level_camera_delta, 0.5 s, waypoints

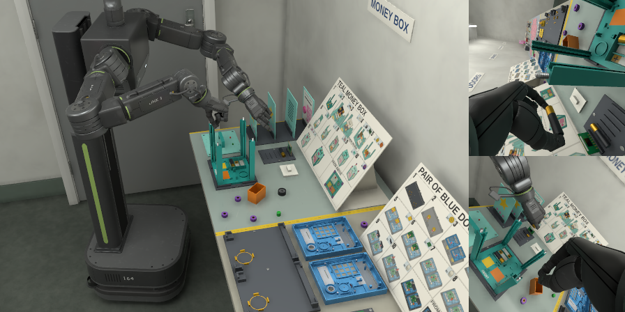R -70 833 1355, 0 100 0, 90 0 43, 0, tips 11 33 104, 16 41 105, 5 37 60, -8 34 53, -18 33 48. L 101 948 1531, 61 79 7, -21 7 98, 31, tips 13 -8 105, 13 -65 105, 5 -38 53, -8 -35 47, -18 -35 43. Base. Camera 1092, -1 58 82, 100 2 0

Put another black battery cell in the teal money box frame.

R500500500500500500501t501504499i500502500m500500500r500500500l500500500 L418436446496501519485t501484498i502514498m500500500r500500500l500500500 B500500500
